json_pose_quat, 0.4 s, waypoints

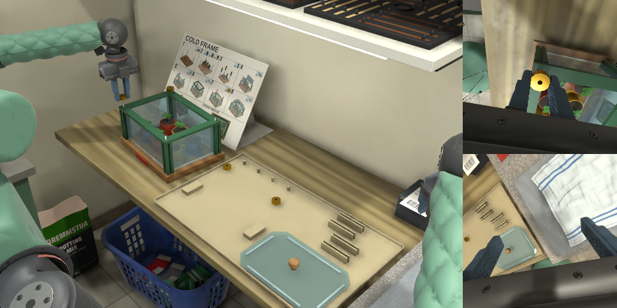R 678 -556 309, 31 14 -94, -27 -94 -23, 110. L 622 521 183, 0 0 -100, 100 -4 0, 24. Base. Camera -43 -835 920, 53 64 -55, 77 -64 0
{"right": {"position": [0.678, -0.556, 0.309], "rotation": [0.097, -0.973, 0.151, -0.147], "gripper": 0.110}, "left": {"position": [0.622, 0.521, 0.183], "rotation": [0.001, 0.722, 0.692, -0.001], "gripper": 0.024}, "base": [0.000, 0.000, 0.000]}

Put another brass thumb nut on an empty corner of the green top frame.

{"right": {"position": [0.679, -0.558, 0.308], "rotation": [0.097, -0.973, 0.152, -0.146]}, "left": {"position": [0.621, 0.522, 0.175], "rotation": [0.001, 0.723, 0.690, 0.000], "gripper": 0.000}}
